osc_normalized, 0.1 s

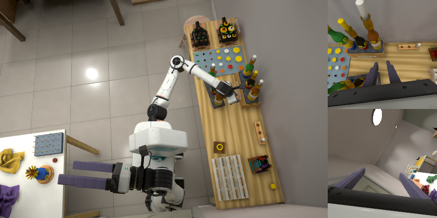R -106 -147 1023, -97 8 24, -20 36 -91, 128. L 534 366 235, 44 11 -89, 24 -97 -1, 31. Base. Camera 224 -209 1694, -10 33 -94, 99 0 -10

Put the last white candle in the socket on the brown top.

[0.000, 0.000, 0.000, 0.000, 0.000, 0.000, -1.00, 0.083, -0.109, -0.065, 0.000, 0.000, 0.000, 0.52, 0.000, 0.000, 0.000]
